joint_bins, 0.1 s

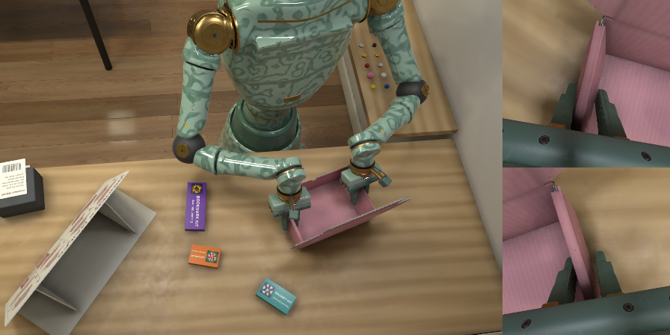R joints 46 28 -55 104 61 -109 -88, 520 -142 32, 42 -1 -91, -4 -100 0, 25. L joints 51 22 -63 102 63 -112 -76, 511 90 34, 42 1 -91, 9 -100 3, 26. Torso joints 329. Base. Camera 815 -451 1243, -38 20 -91, 33 94 7

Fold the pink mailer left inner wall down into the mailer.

128 128 128 128 129 128 126 44 128 129 128 129 129 129 126 46 128 128 128 128
